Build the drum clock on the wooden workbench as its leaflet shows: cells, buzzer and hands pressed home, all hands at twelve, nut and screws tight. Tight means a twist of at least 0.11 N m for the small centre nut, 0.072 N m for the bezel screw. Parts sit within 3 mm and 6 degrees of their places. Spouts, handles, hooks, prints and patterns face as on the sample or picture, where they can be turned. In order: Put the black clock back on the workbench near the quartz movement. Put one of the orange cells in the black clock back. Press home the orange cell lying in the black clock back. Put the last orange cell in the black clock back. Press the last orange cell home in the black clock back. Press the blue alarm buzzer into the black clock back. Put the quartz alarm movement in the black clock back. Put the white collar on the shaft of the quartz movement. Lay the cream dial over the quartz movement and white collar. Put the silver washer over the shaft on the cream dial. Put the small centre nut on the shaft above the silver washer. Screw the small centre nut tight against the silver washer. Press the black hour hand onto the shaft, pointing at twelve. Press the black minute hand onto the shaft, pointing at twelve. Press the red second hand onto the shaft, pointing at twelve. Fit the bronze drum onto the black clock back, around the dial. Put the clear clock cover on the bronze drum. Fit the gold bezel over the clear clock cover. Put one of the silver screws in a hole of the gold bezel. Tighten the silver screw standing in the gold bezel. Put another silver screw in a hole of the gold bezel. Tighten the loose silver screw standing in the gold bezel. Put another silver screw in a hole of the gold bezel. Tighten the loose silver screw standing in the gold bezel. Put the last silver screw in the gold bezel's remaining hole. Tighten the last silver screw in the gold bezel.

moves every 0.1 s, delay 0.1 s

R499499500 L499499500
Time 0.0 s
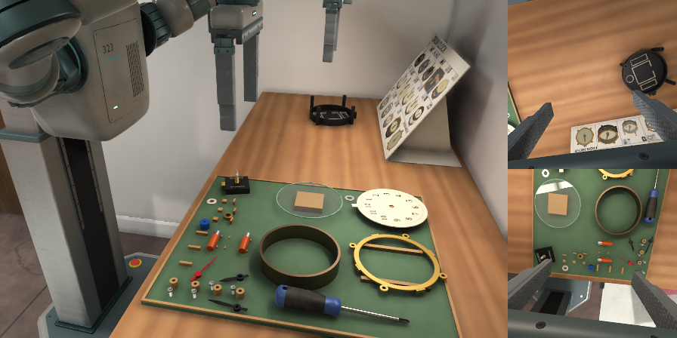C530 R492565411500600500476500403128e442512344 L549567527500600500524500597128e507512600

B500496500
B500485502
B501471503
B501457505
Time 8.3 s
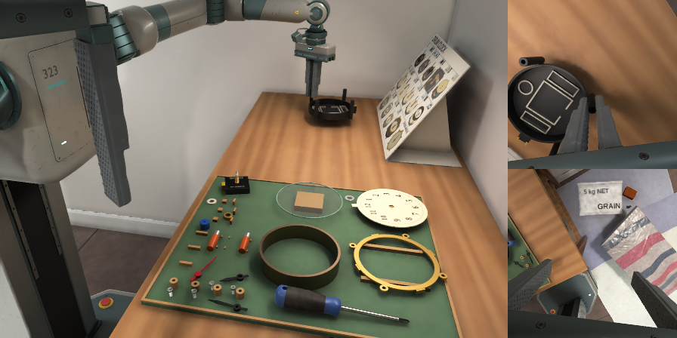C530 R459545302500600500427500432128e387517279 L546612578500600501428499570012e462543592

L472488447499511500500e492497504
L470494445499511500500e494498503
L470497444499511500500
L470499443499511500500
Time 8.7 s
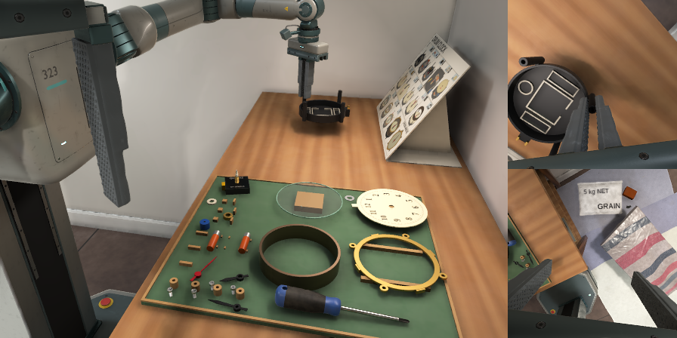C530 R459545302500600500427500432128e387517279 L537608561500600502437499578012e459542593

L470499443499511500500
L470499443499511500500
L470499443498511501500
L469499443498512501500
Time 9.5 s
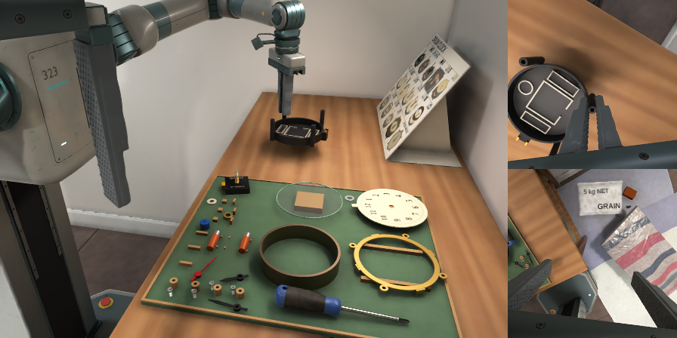C530 R459545302500600500427500432128e387517279 L519609524500600502460499591012e464539590

L470505444499511500500
L473512449498511500500
L477520458498510501500e526497480
L483524470498508501500
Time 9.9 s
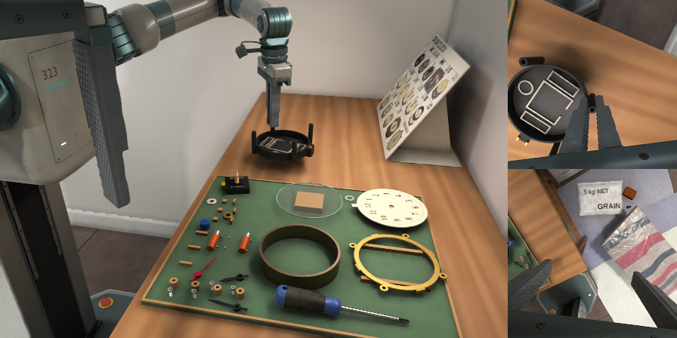C530 R459545302500600500427500432128e387517279 L510611507500600502471499596012e473535584

L489522482
L494518492499503500500
L497512497
L499508499
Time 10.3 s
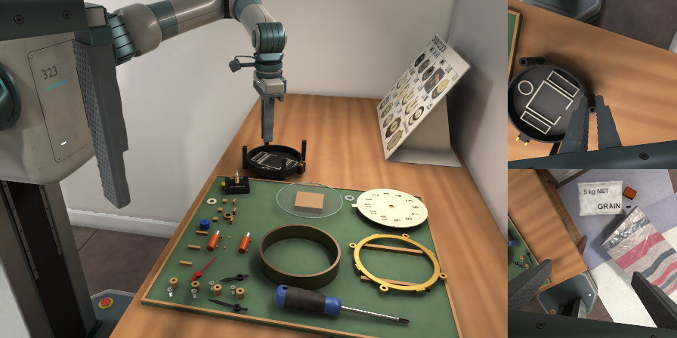C530 R459545302500600500427500432128e387517279 L506618501499600501477499597012e479536579

hold
hold
hold
L499500501500500500510
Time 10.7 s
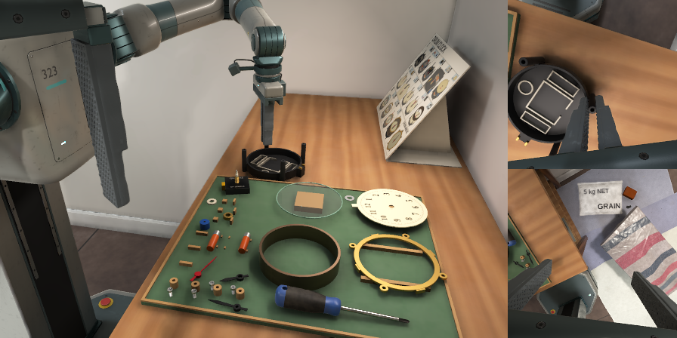C530 R459545302500600500427500432128e387517279 L506620500500600500477500597012e479537579

hold
hold
hold
L499499500
L499495500
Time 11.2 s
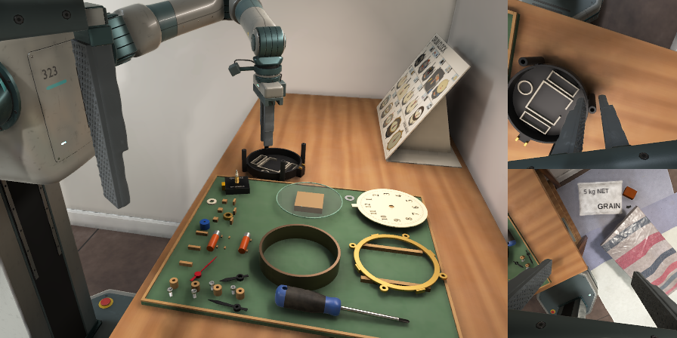C530 R459545302500600500427500432128e387517279 L506620500500600500477500597022e479537579

L500488500
L500474500500499500500
L499463498500497500500
L495459488500492500500e504478492
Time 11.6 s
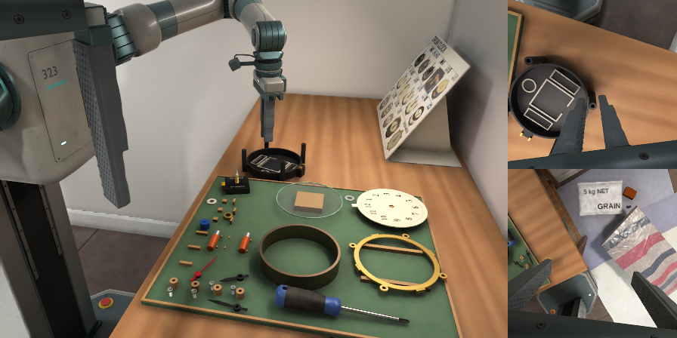C530 R459545302500600500427500432128e387517279 L507615500500600500477500597022e479536579

L491463473500488500500e515473480
L486473454500483500500e529469463
L482483437500480500500
L479491427500477500500
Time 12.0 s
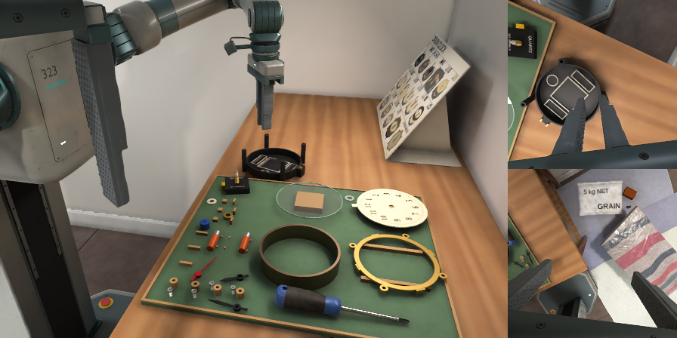C530 R459545302500600500427500432128e387517279 L504604491500600500463500593022e482528574

L477496423500476500500e547474425
L476499422500476500500e544476420
L476500422499476500500e538478415
L476500421499476500500e533481413
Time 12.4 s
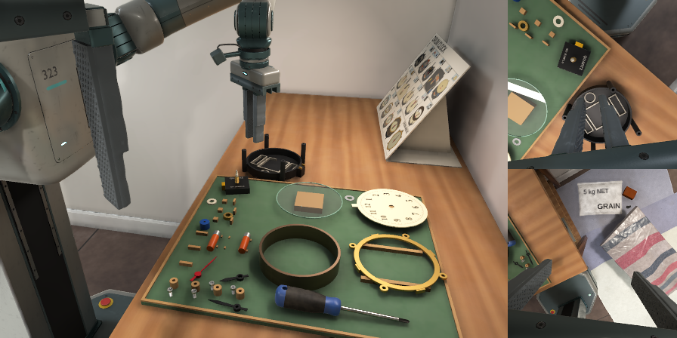C530 R459545302500600500427500432128e387517279 L497603466500600501440499580022e497519551

L476500421499476500500e526483411
L476500421499476500500e520485411
L477500422499476500500e513487411
L477500422499476500500e507490412
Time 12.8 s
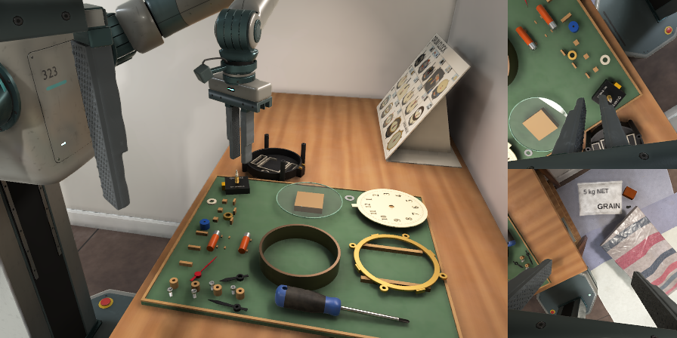C530 R459545302500600500427500432128e387517279 L490603440500600502421499561022e507512522

L477502423499476500500e502493415
L478509427499477500500e498500418
L480519434498478500500e496507424
L485530449498480499500
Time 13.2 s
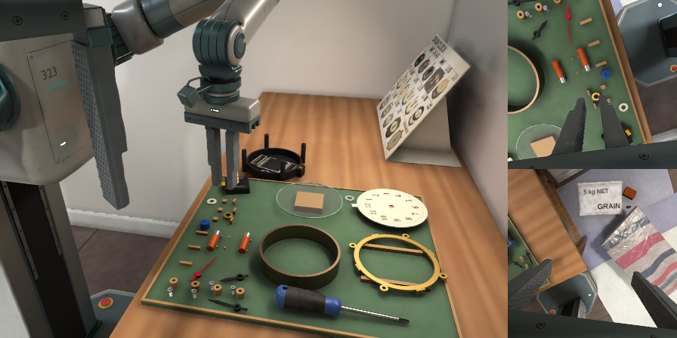C530 R459545302500600500427500432128e387517279 L483605415499600502407499538022e508509493

L490538466498483499500
L494535483499489500500
L498527493499494500500
L499515499
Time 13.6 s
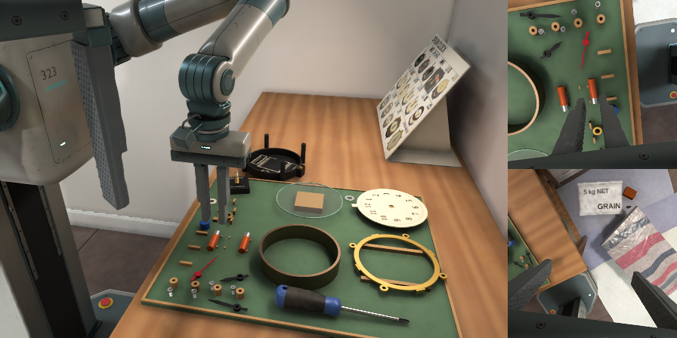C530 R459545302500600500427500432128e387517280 L479616403499600501402499521022e508514476

hold
hold
hold
hold
hold
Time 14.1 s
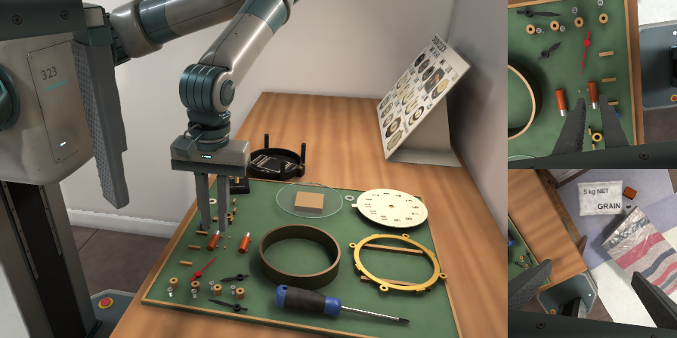C530 R459545302500600500427500432128e387517279 L479619403500600500402499520022e509516475

hold
L499500502
L499500503
hold
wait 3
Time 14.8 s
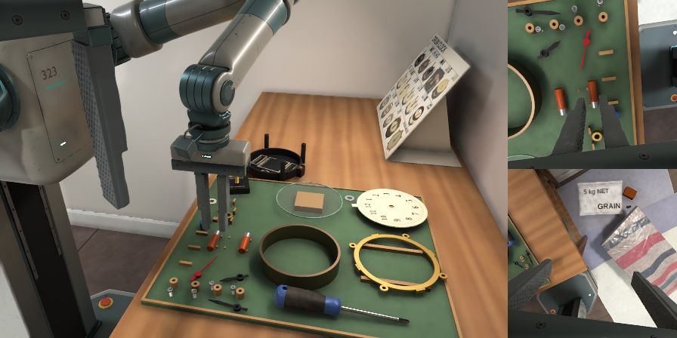C530 R459545302500600500427500432128e387517279 L479619403500600500402499520022e509517475

L498502499
L497505497499501499500
L496511497
L497514498
L498514500
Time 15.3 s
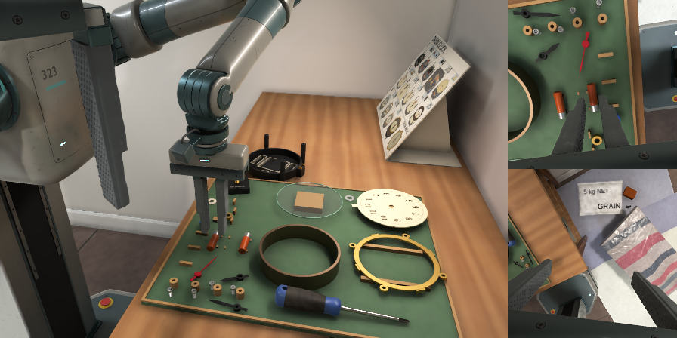C530 R459545302500600500427500432128e387517279 L479621402500600500402500521022e509517474

L499512500
L499509501
L499507501
L499504501
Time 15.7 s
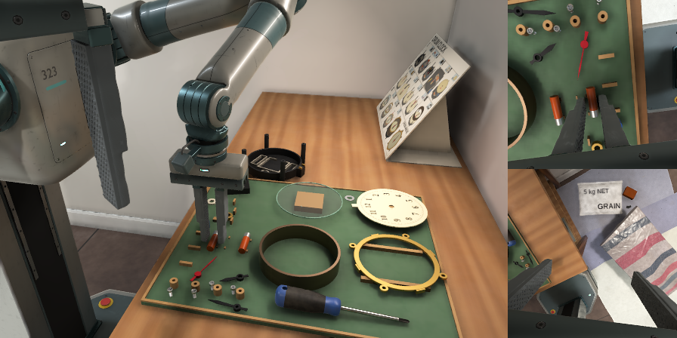C530 R459545302500600500427500432128e387517279 L479625402500600500402500521022e509520472

L499502501
hold
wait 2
L499499501500500500478
hold
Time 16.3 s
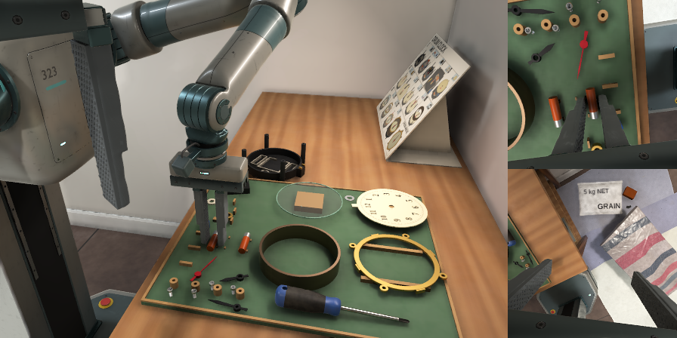C530 R459545302500600500427500432128e387517279 L479626402500600500402500521022e510521472

hold
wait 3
L500496501
L500492501
L500481501500498500500
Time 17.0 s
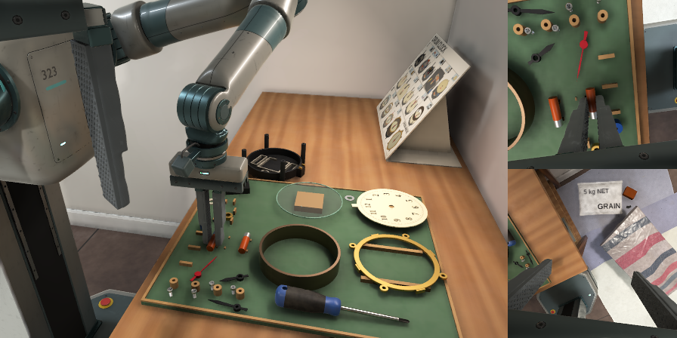C530 R459545302500600500427500432128e387517279 L478626402500600500402500521013e510521472

L499467501500495500500
L501455505500485500500e493470514
L505448513500470500500e490460522
L512452525500457500500e490460534
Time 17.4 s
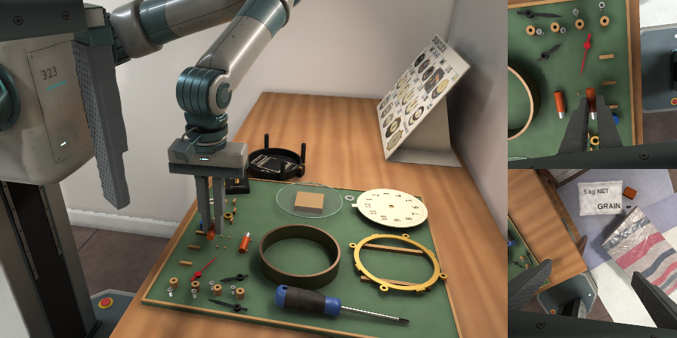C530 R459545302500600500427500432128e387517279 L479617402500600500401500515013e508516474

L520462537500449500500e492465545
L526475547500446501500e494473552
L529487553500445501500
L530494556500445500500
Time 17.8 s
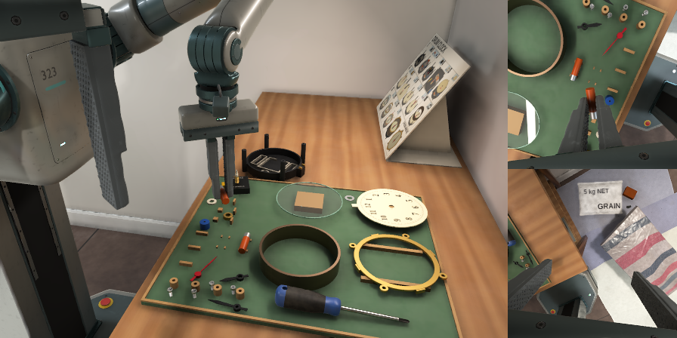C530 R459545302500600500427500432128e387517280 L484604412500600500407500464013e505503488

L530498556501445500500
L531498556501445500500
L531499557501445500500e489491552
L531499557500445500500e486491551
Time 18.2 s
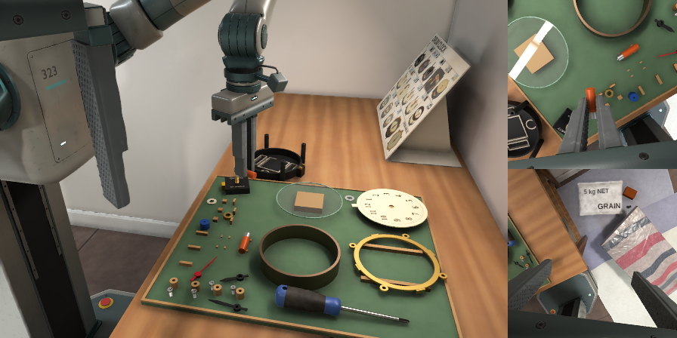C530 R459545302500600500427500432128e387517279 L494603430500600500446499416013e503499507

L531500557500445500500
L531499557501445500500e489505553
L531499556501445500500e491514554
L531500556501445500500e493525557
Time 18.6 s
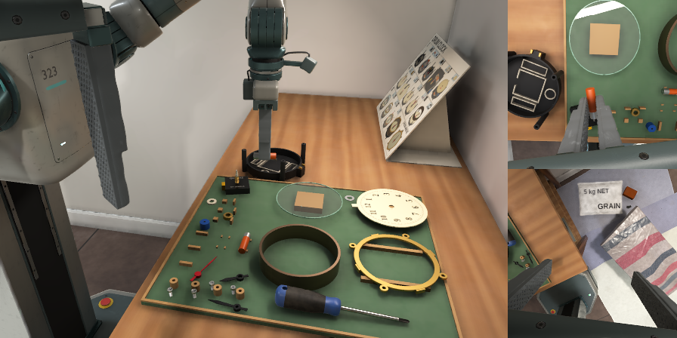C530 R459545302500600500427500432128e387517279 L505603448499600499505499400013e499497525

L531502557501445499500e493533559
L529507554501447499500e492532552
L525513548501451499500e494533543
L519517536501462500500e497530532
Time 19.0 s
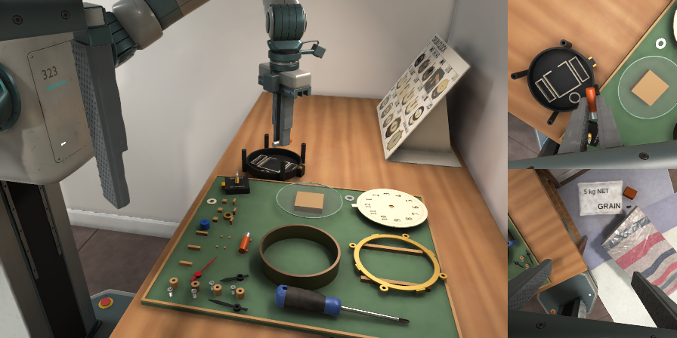C530 R459545302500600500427500432128e387517279 L515604466500600499562500422013e496506544

L511518522
L505514511500490500500
L501508504
hold
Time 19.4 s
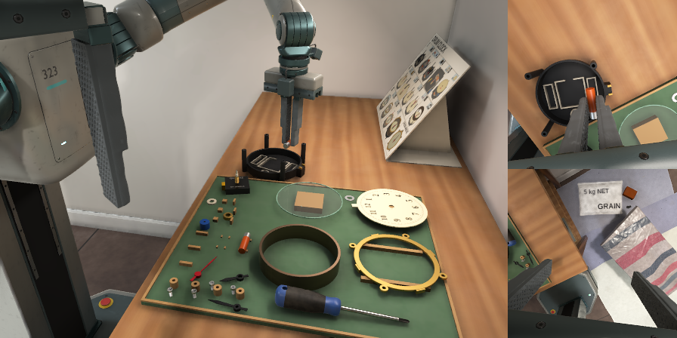C530 R459545302500600500427500432128e387517279 L520609475500600500584500446013e495514552

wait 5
L499500500
hold
hold
hold
L499506500
